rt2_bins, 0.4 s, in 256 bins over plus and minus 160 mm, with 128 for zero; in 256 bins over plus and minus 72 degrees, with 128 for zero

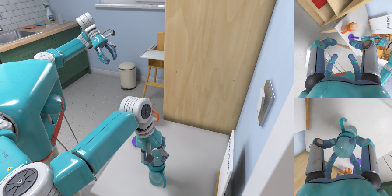R 527 -329 137, 26 -2 -96, -61 77 -18, 42, tips 0 -26 122, 28 0 122, 0 29 122, -28 0 122. L 402 179 299, 46 -44 -77, 76 -25 60, 46, tips 0 29 123, 30 0 123, 0 -30 123, -29 0 123. Base. Camera 440 -735 657, 12 82 -56, 98 -17 -3

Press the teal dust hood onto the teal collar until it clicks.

0 128 129 132 128 128 128 200 128 128 128 128 128 128 128 128 128 128 128 128 128 128 128 128 128 128 162 128 128 128 128 128 128 128 128 128 128 128 128 128 128 128
